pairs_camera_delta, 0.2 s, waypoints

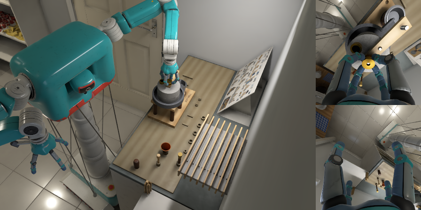R -392 190 1027, -1 65 76, 61 -60 52, 126, tips 0 -73 123, 72 0 123, 0 72 123, -72 0 123. L 57 -125 1436, 0 65 76, 45 -68 58, 28, tips 0 20 124, 20 0 124, 0 -21 124, -21 0 124. Base. Camera 1279, 1 -65 -76

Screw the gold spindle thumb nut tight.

R: position x=+0 y=+0 z=+0 | L: position x=+0 y=+0 z=+0 rotation rx=-0.3 ry=+0.1 rz=-0.2 grip=-15 thumb thumb_x=+0 thumb_y=-7 thumb_z=-3 index index_x=-10 index_y=+0 index_z=-4 middle middle_x=+0 middle_y=+10 middle_z=-4 ring ring_x=+10 ring_y=+0 ring_z=-4 | base forward=+0 left=+0 turn_left=+0.0
